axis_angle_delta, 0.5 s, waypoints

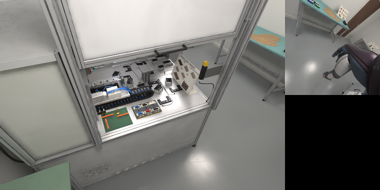R 289 -497 257, 1 -1 -100, 33 -95 1, 37, tips 13 5 104, 12 74 105, 5 36 62, -8 33 55, -18 33 50. Base. Camera -2397 -1850 1252, 54 48 -69, 66 -75 0

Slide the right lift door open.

position: 0.0 -0.1 0.0; gripper: 3.8; thumb: 0.0 0.0 0.0; index: 0.0 0.0 0.0; middle: 0.0 0.0 0.0; ring: 0.0 0.0 0.0; little: 0.0 0.0 0.0
base: -13.6 8.6 -0.6
